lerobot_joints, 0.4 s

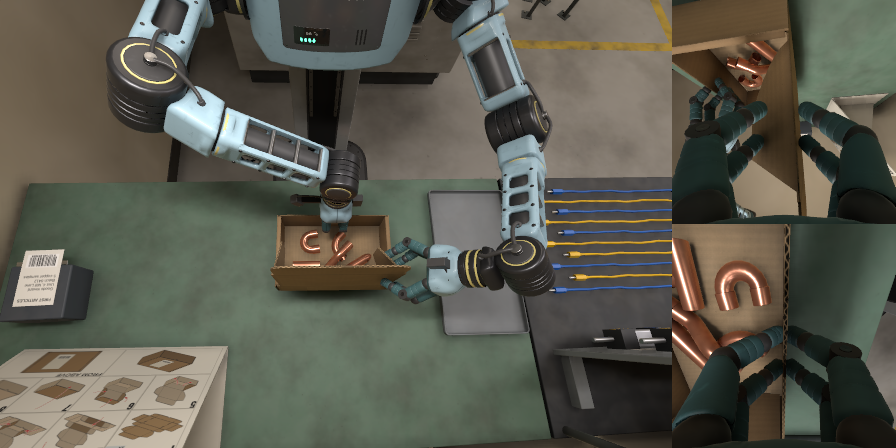R joints 102 11 -118 98 -80 64 81, 412 3 61, 0 0 -100, -100 0 0, 0, tips 19 -5 130, 19 7 131, -19 6 130, -19 -6 130. L joints 62 28 -43 67 -84 93 19, 564 105 179, -10 -69 -71, 98 -18 3, 27, tips 19 20 131, 19 -23 131, -19 -28 132, -19 23 131. Torso joints 719. Base. Camera 667 -48 795, -31 7 -95, 4 100 6
{"right_j1.pos": 102.4, "right_j2.pos": 11.3, "right_j3.pos": -117.8, "right_j4.pos": 98.0, "right_j5.pos": -80.4, "right_j6.pos": 63.7, "right_j7.pos": 81.5, "right_grip.pos": 0, "right_thumb_x.pos": 18.9, "right_thumb_y.pos": -5.4, "right_thumb_z.pos": 129.8, "right_index_x.pos": 18.6, "right_index_y.pos": 6.9, "right_index_z.pos": 130.5, "right_middle_x.pos": -18.6, "right_middle_y.pos": 6.2, "right_middle_z.pos": 130.3, "right_ring_x.pos": -18.6, "right_ring_y.pos": -6.2, "right_ring_z.pos": 130.4, "left_j1.pos": 62.0, "left_j2.pos": 28.2, "left_j3.pos": -43.0, "left_j4.pos": 66.5, "left_j5.pos": -84.2, "left_j6.pos": 92.6, "left_j7.pos": 18.6, "left_grip.pos": 24, "left_thumb_x.pos": 18.5, "left_thumb_y.pos": 20.5, "left_thumb_z.pos": 131.1, "left_index_x.pos": 18.6, "left_index_y.pos": -22.8, "left_index_z.pos": 131.2, "left_middle_x.pos": -18.6, "left_middle_y.pos": -28.0, "left_middle_z.pos": 131.6, "left_ring_x.pos": -18.6, "left_ring_y.pos": 22.9, "left_ring_z.pos": 131.1, "t1.pos": 718.7, "forward.pos": 0.0, "left.pos": 0.0, "turn_left.pos": 0.0}

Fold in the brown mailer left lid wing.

{"right_j1.pos": 102.5, "right_j2.pos": 11.2, "right_j3.pos": -117.8, "right_j4.pos": 98.0, "right_j5.pos": -80.4, "right_j6.pos": 63.8, "right_j7.pos": 81.3, "right_grip.pos": 0, "right_thumb_x.pos": 18.7, "right_thumb_y.pos": 17.1, "right_thumb_z.pos": 115.6, "right_index_x.pos": 18.6, "right_index_y.pos": -26.7, "right_index_z.pos": 105.8, "right_middle_x.pos": -18.6, "right_middle_y.pos": -27.4, "right_middle_z.pos": 105.1, "right_ring_x.pos": -18.6, "right_ring_y.pos": 26.0, "right_ring_z.pos": 106.9, "left_j1.pos": 58.8, "left_j2.pos": 28.4, "left_j3.pos": -41.0, "left_j4.pos": 68.3, "left_j5.pos": -82.7, "left_j6.pos": 88.3, "left_j7.pos": 18.9, "left_grip.pos": 11, "left_thumb_x.pos": 18.5, "left_thumb_y.pos": 12.5, "left_thumb_z.pos": 131.1, "left_index_x.pos": 18.6, "left_index_y.pos": -15.0, "left_index_z.pos": 131.1, "left_middle_x.pos": -18.6, "left_middle_y.pos": -28.9, "left_middle_z.pos": 131.5, "left_ring_x.pos": -18.6, "left_ring_y.pos": 15.3, "left_ring_z.pos": 131.1, "t1.pos": 718.7, "forward.pos": 0.0, "left.pos": -0.1, "turn_left.pos": 0.0}
